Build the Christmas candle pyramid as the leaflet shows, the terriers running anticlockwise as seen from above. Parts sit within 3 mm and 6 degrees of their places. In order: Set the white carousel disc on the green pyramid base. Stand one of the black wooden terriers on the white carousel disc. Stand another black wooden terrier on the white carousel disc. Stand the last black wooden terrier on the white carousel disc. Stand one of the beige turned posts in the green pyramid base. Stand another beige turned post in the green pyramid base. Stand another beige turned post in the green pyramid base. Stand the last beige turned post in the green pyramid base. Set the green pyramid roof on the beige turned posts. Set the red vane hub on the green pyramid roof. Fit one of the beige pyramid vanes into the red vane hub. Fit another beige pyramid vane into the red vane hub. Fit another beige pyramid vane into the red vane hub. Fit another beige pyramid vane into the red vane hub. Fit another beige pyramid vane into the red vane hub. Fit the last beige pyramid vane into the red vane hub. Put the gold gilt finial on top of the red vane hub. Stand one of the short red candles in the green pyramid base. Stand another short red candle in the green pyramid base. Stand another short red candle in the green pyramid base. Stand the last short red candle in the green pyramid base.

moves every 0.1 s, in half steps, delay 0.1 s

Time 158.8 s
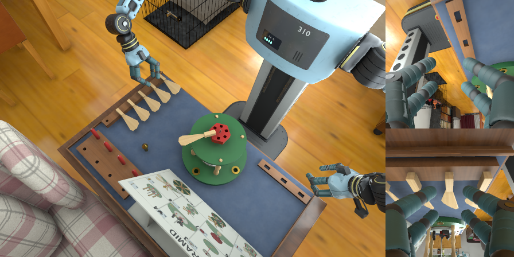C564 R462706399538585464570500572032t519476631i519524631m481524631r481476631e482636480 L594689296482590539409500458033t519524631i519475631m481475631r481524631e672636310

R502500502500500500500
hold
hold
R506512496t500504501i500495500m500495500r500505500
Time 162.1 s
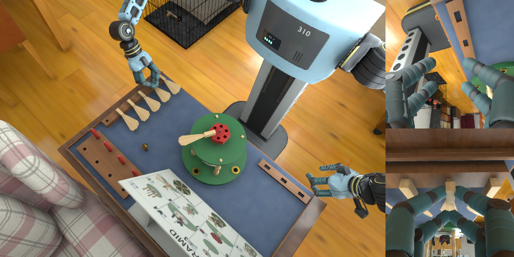C564 R463711398538585464570500572005t519490630i519512631m481505630r481495630e480636478 L594689296482590539409500458033t519524631i519475631m481475631r481524631e672636310

R520444492502494500500
R548438479502486500500
R575438465500480500500
R595444454500474500500
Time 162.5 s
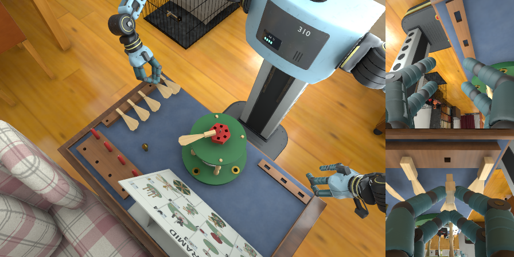C564 R467702396539586466567499574005t519490630i519512631m481505630r481495630e482635480 L594689296482590539409500458033t519524631i519475631m481475631r481524631e672636310

R603448452500470498500
R605448450500466498500
R603448450500462498500
R603448448500460498500e463470431
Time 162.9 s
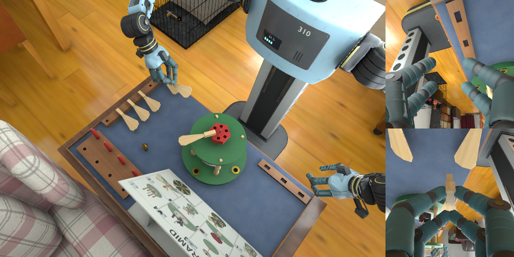C564 R484693388544586473554499584005t519490630i519512631m481505630r481495630e479633476 L594689296482590539409500458033t519524631i519475631m481475631r481524631e672636310

R601450444500460498500e460458417
R595448436500460498500e460454399
R589448428502460498500
R578446416502460498500
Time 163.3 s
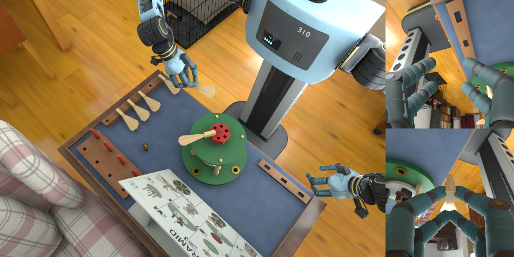C564 R502684378549586485532498595005t519490630i519512631m481505630r481495630e472627462 L594689296482590539409500458033t519524631i519475631m481475631r481524631e672637310

R570448409500460498500
R560448399500460498500
R554450395500460498500
R552450393500464498500e525472353
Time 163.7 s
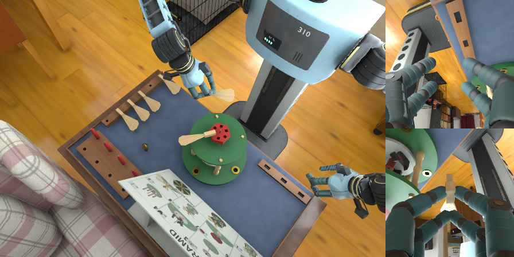C564 R514674363551586499507497600005t519490630i519512631m481505630r481495630e468620438 L594689296482590539409500458033t519524631i519475631m481475631r481524631e672636310

R552450393498466498500e539476359
R550450393498468498500e551482365
R548454397498472498500e561488371
R542472411498478498500
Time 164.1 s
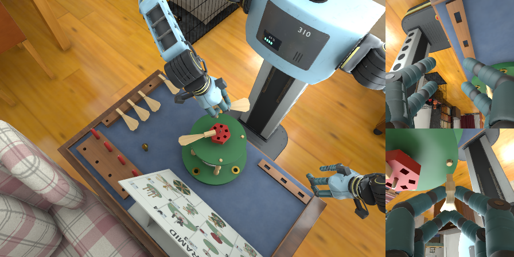C564 R523666344550586511485496599005t519490630i519512631m481505630r481495630e474615412 L594689296482590539409500458033t519524631i519475631m481475631r481524631e672636310

R533490431498484498500
R519506460
R508512482
R502510496
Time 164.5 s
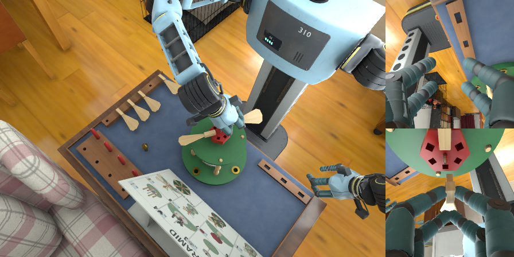C564 R530663331549585518474495596005t519490630i519512631m481505630r481495630e484616396 L594689296481590540409500458033t519524631i519475631m481475631r481524631e672636310

R500506502t500522488i500465476
hold
hold
hold
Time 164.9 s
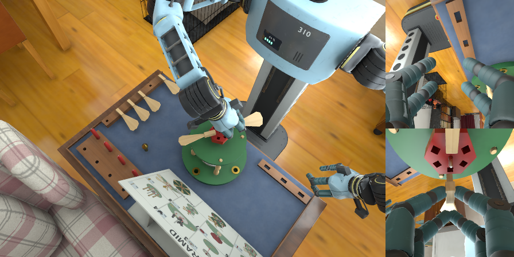C564 R530664330550585517474496596005t519490630i519512631m481505630r481495630e484616395 L594689296481590539409500458033t519524631i519475631m481475631r481524631e672636310

hold
hold
R498498504
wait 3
R498502506
R498506508
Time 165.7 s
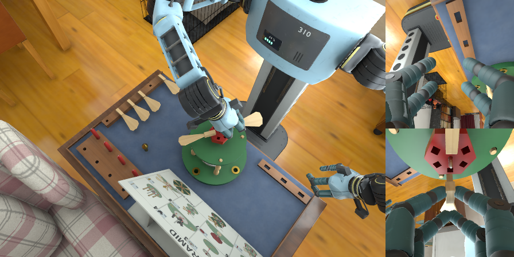C564 R529664330550585517474496596005t519490630i519512630m481505630r481495630e484616396 L594689296481590540409500458033t519524631i519475631m481475631r481524631e672636310

R498510508
R500510504
R500510502
R500510502
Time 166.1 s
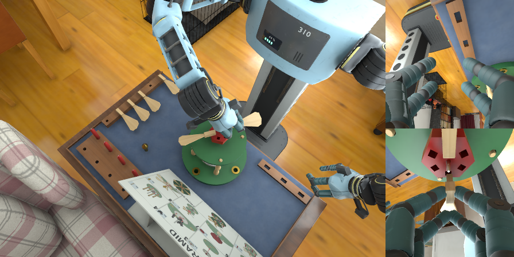C564 R529666331550585517474496596005t519490630i519512630m481505630r481495630e483617396 L594689296481590540409500458033t519524631i519475631m481475631r481524631e672636310

R500512504
R500516504
R498518504
R498518504
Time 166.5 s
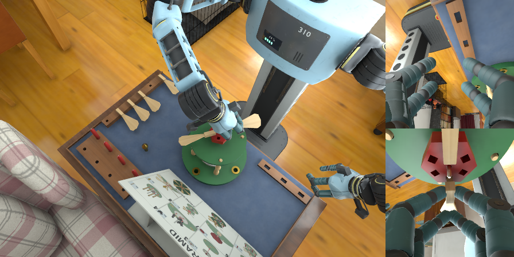C564 R529668331550585517474496596005t519490630i519512630m481505630r481495630e483618396 L594689296481590540409500458033t519524631i519475631m481475631r481524631e672636310

R500512504
hold
hold
hold
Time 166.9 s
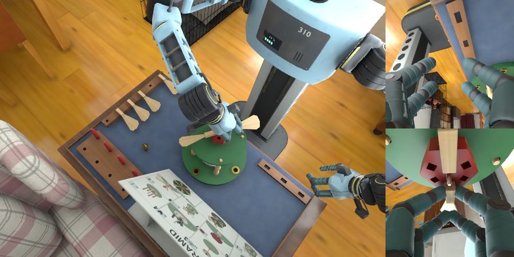C564 R529670331550585517474496596005t519490630i519512630m481505630r481495630e483619396 L594689296481590540409500458033t519524631i519475631m481475631r481524631e672636310

hold
Rt500512495i500480490m500483490r500517490
R500498502t501500500i500499500m500501500r500501500
Rt500498500i500502500m500502500r500498500
R498496502t500496500i500504500m500503500r500496500
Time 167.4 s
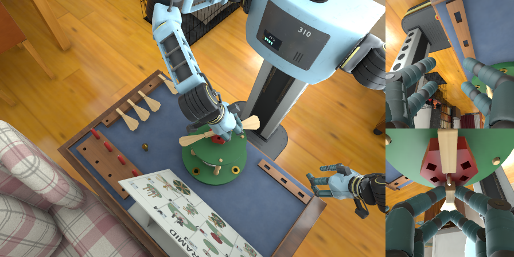C564 R529670331549585517474496596008t519489631i519513631m481507630r481494630e483619396 L594689296481590540409500458033t519524631i519475631m481475631r481524631e672636310

R494478502t500490500i500510500m500513500r500487500
R488460506498498502500t500485500i500513499m500515500r500485500
R473458527496486504500t500491501i500507500m500513501r500487501
R457472555490474508500t500497500
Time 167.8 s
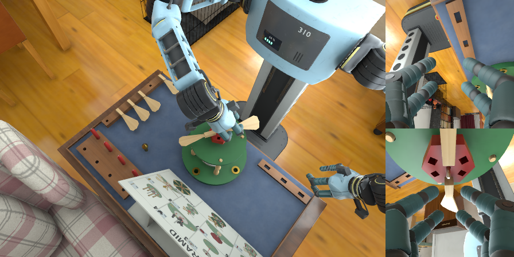C564 R528666331549586516473497596031t519476631i519523631m481519631r481482630e483618396 L594689296481590540409500458033t519524631i519475631m481475631r481524631e672636310

R446498581486458510500m500504500
R440520597484446512500r500498500e461496569
R440538603486436512500e463504571
R440544605486430514500e467508569
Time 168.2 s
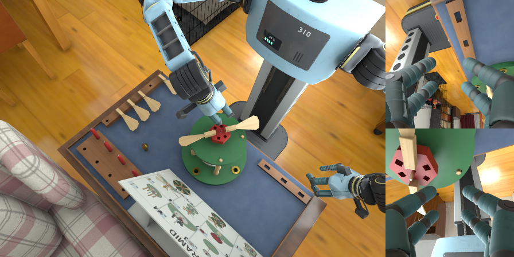C564 R518666344539590520450502586032t519476631i519524631m481524631r481477631e477616406 L594689296481590540409500458033t519524631i519475631m481475631r481524631e672636310

R442546603488426514500e471510567
R440544599490422514500e475510566
R436544593494420512500e481512558
R430546587498418512500
